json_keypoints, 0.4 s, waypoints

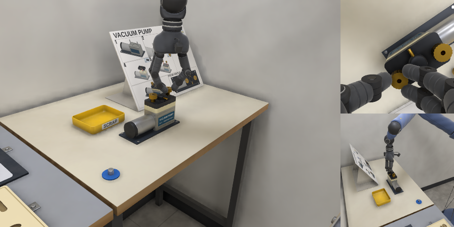R 802 -160 130, 1 0 -100, 36 93 0, 13, tips 0 -19 176, 15 16 177, -15 17 177. Base. Camera 71 351 444, 74 -53 -42, -56 -83 5
{"arm": {"points": [801.7, -160.1, 249.7, 796.4, -175.4, 129.6, 808.4, -144.7, 129.7], "thumb": [0.0, -18.9, 175.7], "index": [15.2, 16.3, 177.5], "middle": [-15.2, 16.7, 177.1]}, "base": [0.0, 0.0, 0.000]}

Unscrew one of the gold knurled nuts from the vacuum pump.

{"arm": {"points": [803.8, -158.9, 251.1, 808.5, -168.7, 131.1, 800.0, -149.9, 131.0], "thumb": [0.0, -3.7, 168.9], "index": [15.2, 4.5, 173.1], "middle": [-15.2, 6.4, 173.6]}, "base": [0.1, 0.0, 0.000]}
